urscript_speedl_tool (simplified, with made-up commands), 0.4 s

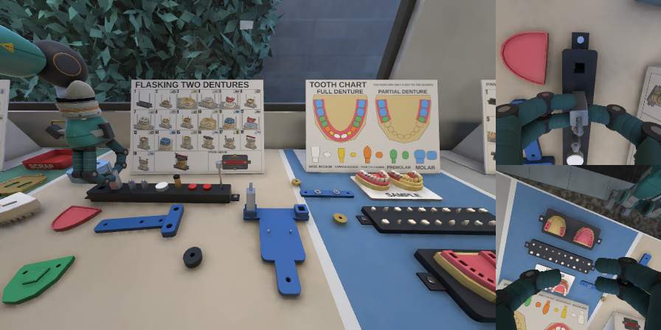R 363 -30 128, 0 100 0, -92 0 -40, 35, tips 0 -27 130, 12 25 130, -12 25 130. L -327 215 339, 1 100 0, 3 0 100, 11, tips 0 16 129, 12 -10 130, -12 -14 131. Base. Head 0 28. Camera 1072, 0 47 88, 100 0 0

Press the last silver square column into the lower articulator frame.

right: speedl(in_tool([0.000, 0.000, 0.000, 0.00, 0.00, 0.00]), a=5)
right: rq_move(184)
right: set_thumb([0.000, 0.000, 0.000])
right: set_index([0.000, 0.000, 0.000])
right: set_middle([0.000, 0.000, 0.000])
left: speedl(in_tool([-0.019, -0.003, -0.103, 0.00, 0.00, 0.00]), a=5)
left: rq_move(255)
left: set_thumb([0.000, -0.008, -0.003])
left: set_index([0.000, 0.000, 0.000])
left: set_middle([0.000, 0.009, -0.006])
set_base([0.000, 0.000, 0.000])
set_head([0.00, 0.00])
